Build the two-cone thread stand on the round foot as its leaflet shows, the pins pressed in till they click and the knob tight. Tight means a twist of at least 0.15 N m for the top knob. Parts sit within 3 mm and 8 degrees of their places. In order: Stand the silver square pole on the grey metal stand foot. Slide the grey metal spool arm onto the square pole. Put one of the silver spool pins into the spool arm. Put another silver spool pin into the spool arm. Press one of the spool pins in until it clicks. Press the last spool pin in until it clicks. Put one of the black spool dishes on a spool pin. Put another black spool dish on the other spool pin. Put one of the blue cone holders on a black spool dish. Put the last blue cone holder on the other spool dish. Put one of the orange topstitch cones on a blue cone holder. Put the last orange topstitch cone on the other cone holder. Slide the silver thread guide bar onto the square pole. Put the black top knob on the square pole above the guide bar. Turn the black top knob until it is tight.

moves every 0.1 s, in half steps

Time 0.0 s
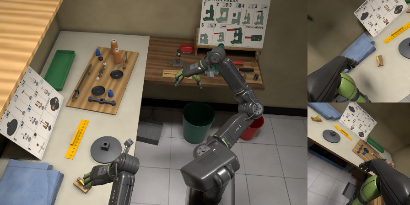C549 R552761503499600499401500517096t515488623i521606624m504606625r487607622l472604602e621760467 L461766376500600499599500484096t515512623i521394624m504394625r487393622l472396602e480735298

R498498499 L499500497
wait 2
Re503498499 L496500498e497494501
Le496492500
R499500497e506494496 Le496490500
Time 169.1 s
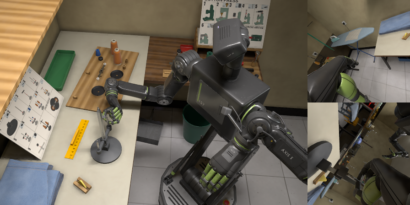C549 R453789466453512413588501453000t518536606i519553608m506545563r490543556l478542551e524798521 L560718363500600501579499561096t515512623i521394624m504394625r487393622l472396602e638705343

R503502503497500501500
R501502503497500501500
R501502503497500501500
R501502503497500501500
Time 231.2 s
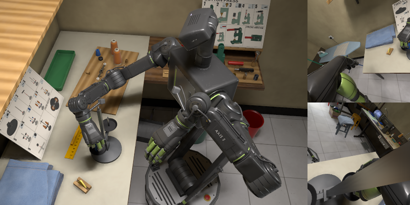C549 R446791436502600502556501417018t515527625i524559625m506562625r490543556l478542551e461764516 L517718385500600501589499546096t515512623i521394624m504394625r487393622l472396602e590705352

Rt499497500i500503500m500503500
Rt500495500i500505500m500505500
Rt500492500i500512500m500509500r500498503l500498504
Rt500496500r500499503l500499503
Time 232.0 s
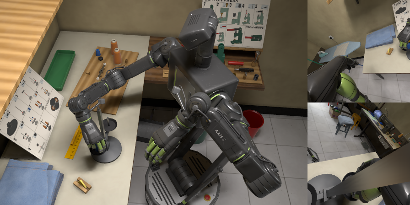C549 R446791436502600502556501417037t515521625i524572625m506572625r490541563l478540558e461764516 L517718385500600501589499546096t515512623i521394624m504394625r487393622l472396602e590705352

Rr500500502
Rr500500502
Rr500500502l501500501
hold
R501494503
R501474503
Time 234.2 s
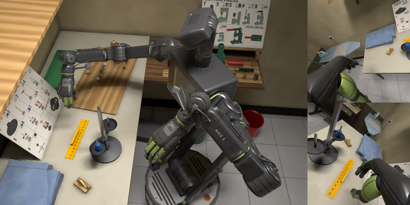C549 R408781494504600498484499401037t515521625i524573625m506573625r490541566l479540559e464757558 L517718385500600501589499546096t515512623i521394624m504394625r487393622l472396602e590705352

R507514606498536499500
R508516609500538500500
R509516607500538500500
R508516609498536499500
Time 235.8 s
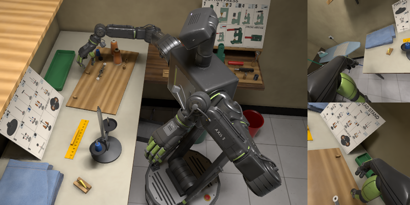C549 R412794578501600492408498461037t515521625i524573625m506573625r490541566l479540559e507754596 L517718386500600501589499546096t515512623i521394624m504394625r487393622l472396602e590705352

R509516607503536499500
R509516605503536499500
R508516603500536500500e512500503
R509516605500538500500
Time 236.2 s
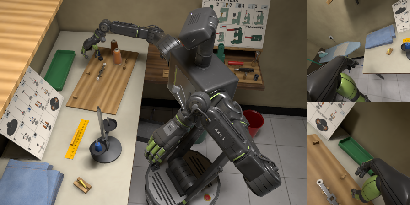C549 R413798602499600492401498488037t515521625i524573625m506573625r490541566l479540559e510755597 L517718386500600501589499546096t515512623i521394624m504394625r487393622l472396602e590705352

R510514603501536498500
R508514603501536498500
R507514600500536500500
R508514594500534500500
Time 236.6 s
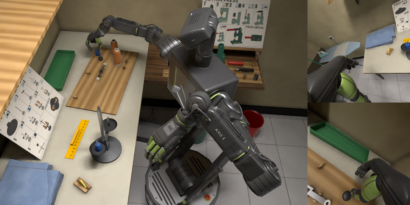C549 R414802625498600491401499516037t515521625i524573625m506573625r490541566l479540559e508754597 L517718386500600500589499546096t515512623i521394624m504394625r487393622l472396602e590705352

R504510583503530499500
R503508561503522499500
R502504538502514501500
R502500516
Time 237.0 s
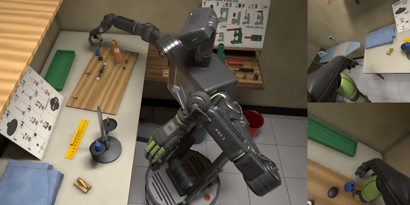C549 R414804637497600491404500530037t515521625i524573625m506573625r490541566l479540559e503752596 L517718386500600500589499546096t515512623i521394624m504394625r487393622l472396602e590705352

R501496503
hold
hold
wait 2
R502498495
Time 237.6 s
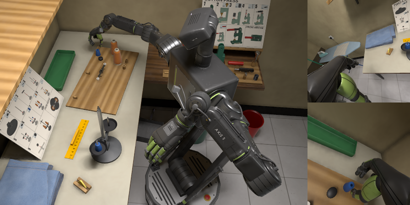C549 R414804637497600492405499530037t515521625i524573625m506573625r490541566l479540559e503752596 L517718386500600500589499546096t515512623i521394624m504394625r487393622l472396602e590705352

R501498492
hold
hold
hold
R502514501501502498500
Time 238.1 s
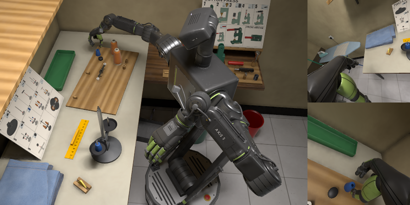C549 R414804636497600492405499530037t515521625i524573625m506573625r490541566l479540559e504752596 L517718386500600500589499546096t515512623i521394624m504394625r487393622l472396602e590705352

R503532503
R503540503
R502542501
R501538498
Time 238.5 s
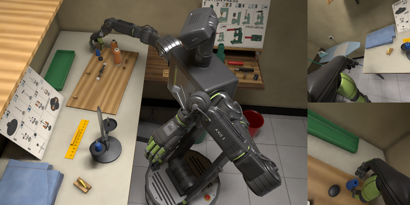C549 R414811637498600492405500531037t515521625i524573625m506573625r490541566l479540559e501755594 L517718386500600500589499546096t515512623i521394624m504394625r487393622l472396602e590705352

R502530496500500500500
R502516496
hold
hold
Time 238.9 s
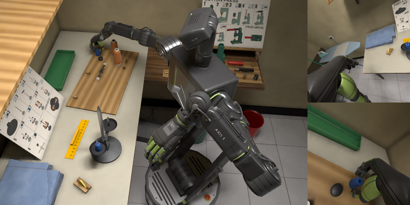C549 R414817637498600492405500531037t515521625i524573625m506573625r490541566l479540559e499757592 L517718386500600500589499546096t515512623i521394624m504394625r487393622l472396602e590705352

Rt500506500i500495500m500495500
hold
Rt500506500i500495500m500495500
Rt500505500i500495500m500495500
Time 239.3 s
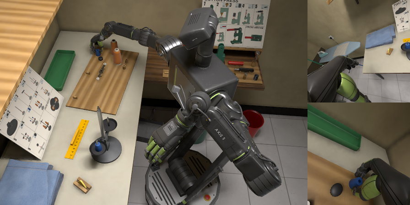C549 R414817637498600492405500531025t515527625i524567625m506568625r490541566l479540559e499757592 L517718386500600500589499546096t515512623i521394624m504394625r487393622l472396602e590705352

Rt500505500i500495500m500495500
Rt500505500i500495500m500495500
Rt500500499i500495500m500501500
Ri500495500
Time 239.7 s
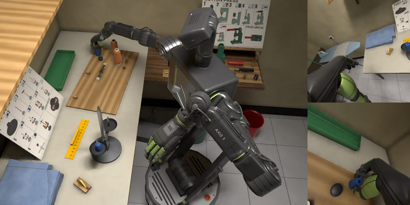C549 R414817637498600492405500531021t515528625i524562626m506566626r490541566l479540559e499756592 L517718386500600500589499546096t515512623i521394624m504394625r487393622l472396602e590705352

Rt500506499i500499500m500497499
Rt501511498i499498499m500494499r500500499l500500499
Rt501510498i499499499m500496499r500500497l500500497
Rt501509498i499497499m500496499
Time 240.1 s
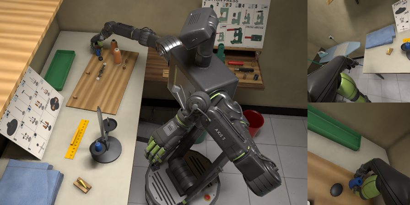C549 R414817637498600492405500531019t515530625i524562626m506566626r490541564l479540557e499756592 L517718386500600500589499546096t515512623i521394624m504394625r487393622l472396602e590705352

Rt501510498i499496499m500495498r500500497l500500498
Rm500494498r500500497l501501498
Rl501501498
R503494499r500500497l500501498
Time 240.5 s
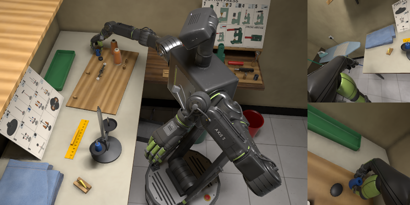C549 R414817637498600492405500531019t515530625i523562626m506565626r490541560l479541555e499756592 L517718386500600500589499546096t515512623i521394624m504394625r487393622l472396602e590705352

R502472496
R500450489500496500500r500501497l500500498e522478519
R499446458500486500500
R498458422500478500500
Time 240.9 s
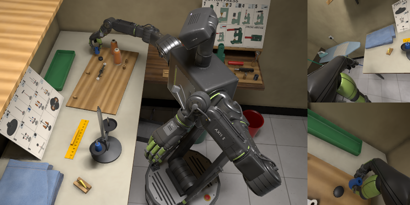C549 R414808631498600492403500524019t515530625i523562626m506565626r490541557l479541552e504754595 L517718386500600500589499546096t515512623i521394624m504394625r487393622l472396602e590705352

R499476401500472500500i500495498r499501499l500501499
R497488391499468502500t501511497m500494498l500501499
R496494388497466501500t501513496i499495498m500493497r499501499
R496494388498466499500r500501499
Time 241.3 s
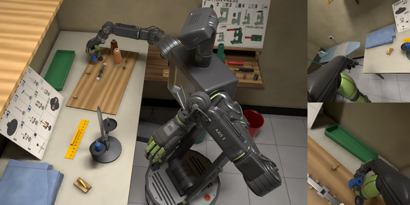C549 R414806610499600492400500504018t515530625i524562625m506565626r490542557l478542552e511757596 L517718386500600501589499546096t515512623i521394624m504394625r487393622l472396602e590705352

R495494386498466499500
R497494386499466502500i499494498e500502500
R499490385499468502500
R502488389498470499500
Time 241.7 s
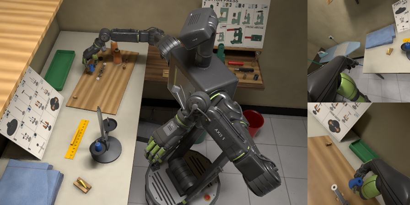C549 R414805582502600492403500476018t515530625i524562625m506565625r490543556l478542551e512758596 L517718386500600500589499546096t515512623i521394624m504394625r487393622l472396602e590705352

R505484388498470499500
R508482390499472502500
R515478390499476502500t500511497i499495499
R516474391497478501500t500513497e484486502
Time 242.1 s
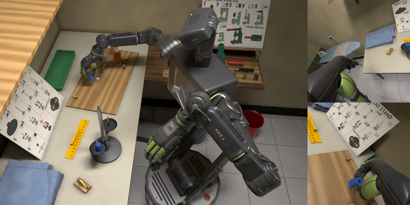C549 R417802559503600493410500457018t515530625i524562625m506565625r490543556l478542551e509757595 L517718386500600500589499546096t515512623i521394624m504394625r487393622l472396602e590705352

R520470393498480499500
R525466393500482500500
R529464397499484502500
R532462400497486501500
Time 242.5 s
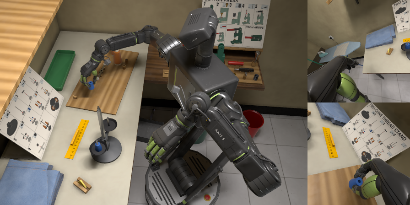C549 R423795536504600493416500445018t515530625i524562625m506565625r490543556l478542551e504753595 L517718385500600500589499546096t515512623i521394624m504394625r487393622l472396602e590705352

R536458400498490499500
R537456403498492499500e459460499
R540454406499492502500
R541454409497494501500
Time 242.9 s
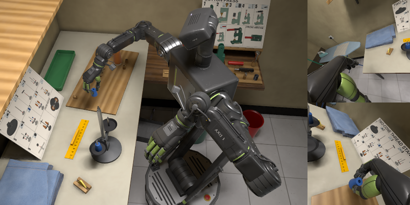C549 R431787518504600494419500441018t515531625i524562625m506565625r490543556l478542551e495745595 L517718385500600500589499546096t515512623i521394624m504394625r487393622l472396602e590705352

R540456417498496499500e453476483
R536460426498496499500e458534466
R536462426498496499500e457568450
R540458417498494499500e445570431
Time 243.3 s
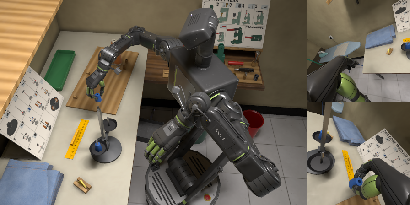C549 R440778499505600493421500438018t515530625i524562625m506565625r490543556l478542551e486749588 L517718385500600500589499546096t515512623i521394624m504394625r487393622l472396602e590705352

R543452410499494502500
R544450408499494502500
R545452406498494499500e428524397
R542460412498494499500
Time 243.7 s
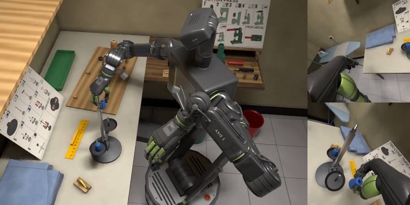C549 R449769481505600493424500435018t515530625i524562625m506565625r490543556l478542551e471759567 L517718385500600500589499546096t515512623i521394624m504394625r487393622l472396602e590705352

R538476425500496500500
R524506456500498500500
R511524485
R504520500
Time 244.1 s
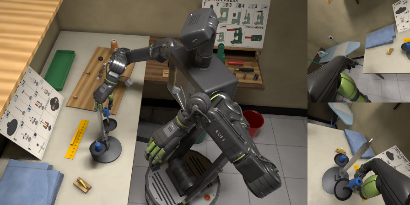C549 R454769470505600494425500434018t515530625i524562625m506565625r490543556l478542551e466762555 L517718385500600501589499546096t515512623i521394624m504394625r487393622l472396602e590705352

hold
hold
hold
hold
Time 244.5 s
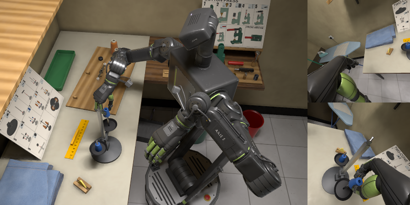C549 R454770471505600494425499434018t515530625i524562625m506565625r490543556l478542551e466762555 L517718385500600501589499546096t515512623i521394624m504394625r487393622l472396602e590705352

hold
R502498505
hold
hold
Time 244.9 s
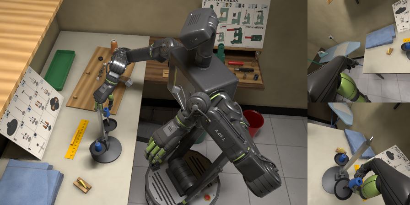C549 R454770471505600494425499434018t515530625i524562625m506565625r490543556l478542551e467762556 L517718385500600501589499546096t515512623i521394624m504394625r487393622l472396602e590705352

hold
hold
R502500501502500501500
R503504499
R505508498502500501500
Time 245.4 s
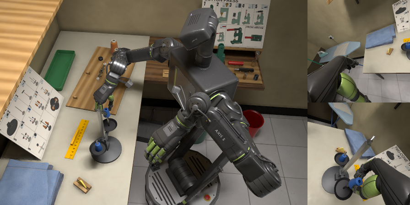C549 R454771471505600494425500433018t515530625i524562625m506565625r490543556l478542551e466763555 L517718385500600501589499546096t515512623i521394624m504394625r487393622l472396602e590705352

R505508498504500502500
R505508498
R503508497502500501500
R503508499t502512496m500492497
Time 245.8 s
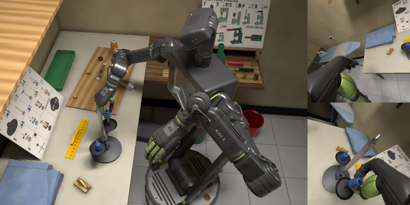C549 R455774470504600497425501434018t515530625i524562625m506565625r490543556l478542551e467764554 L517718385500600501589499546096t515512623i521394624m504394625r487393622l472396602e590705352

R502508501
R502510501
R501510503t500511497
R501510503t500509498i499496499m500494498
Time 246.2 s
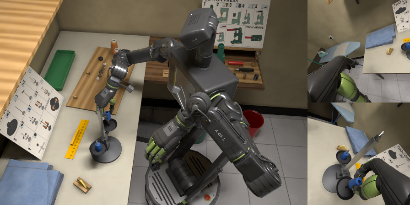C549 R455776470504600497425501433018t516530624i524562625m506565625r490543556l478542551e467764555 L517718385500600501589499546096t515512623i521394624m504394625r487393622l472396602e590705352

R501508503
R502506501
hold
hold
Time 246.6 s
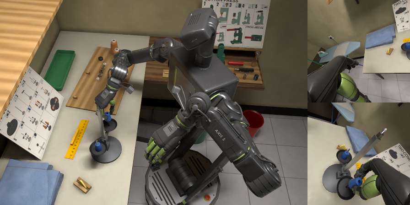C549 R455777470504600497425501434019t515530625i524562625m506565625r490543556l478542551e468765555 L517718385500600501589499546096t515512623i521394624m504394625r487393622l472396602e590705352

R501518503
R501540503
R503550503
R503548503
